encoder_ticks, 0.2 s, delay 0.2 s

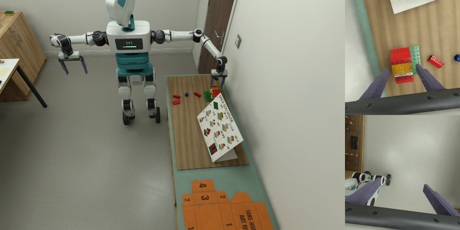R joints 68 88 -38 122 -74 115 -142, 304 -401 333, 0 0 -100, 0 -100 0, 128. L joints 46 94 -64 65 -78 72 -33, 317 712 129, 7 0 -100, -5 -100 0, 82. Torso joints 389. Base. Camera 1556 174 1336, -62 8 -78, 9 100 3
2822,3047,1611,3437,1207,3359,427,128,2570,3114,1325,2789,1161,2863,1677,82,389,0,0,2048

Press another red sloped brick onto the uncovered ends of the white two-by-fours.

2824,3042,1613,3436,1207,3364,430,128,2581,3206,1324,3015,1153,2876,1647,81,387,0,0,2048
